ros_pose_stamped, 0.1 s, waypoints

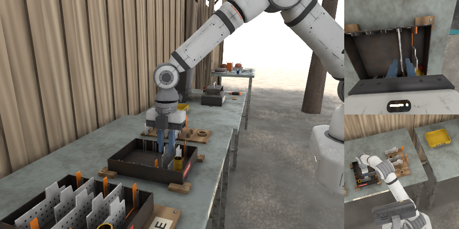R 591 287 70, 0 0 -100, -99 -11 0, 21. Base. Camera 291 877 372, 41 -87 -28, -90 -43 0
pose: {position: {x: 0.5915, y: 0.2874, z: 0.0702}, orientation: {x: -0.744, y: 0.668, z: -0.002, w: 0.001}}
gripper: {position: 0.0211}
base: {forward: 0.0000, left: 0.0000, turn_left: 0.000}

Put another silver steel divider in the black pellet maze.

pose: {position: {x: 0.5929, y: 0.2845, z: 0.0915}, orientation: {x: -0.744, y: 0.668, z: -0.002, w: 0.002}}
